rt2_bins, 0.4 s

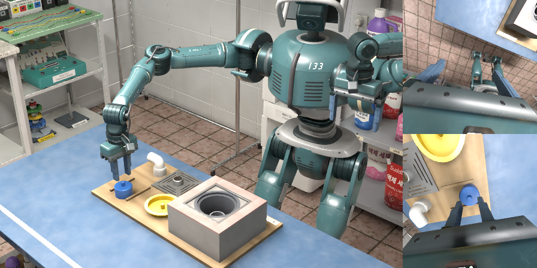R 570 -356 92, -1 0 -100, 99 -13 -1, 36. L 314 274 352, 0 0 -100, 0 -100 0, 110. Base. Camera 1670 795 1090, -70 -53 -48, -59 80 -2

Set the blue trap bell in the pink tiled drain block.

0 127 127 124 128 128 128 172 128 128 128 128 128 128 0 128 128 128
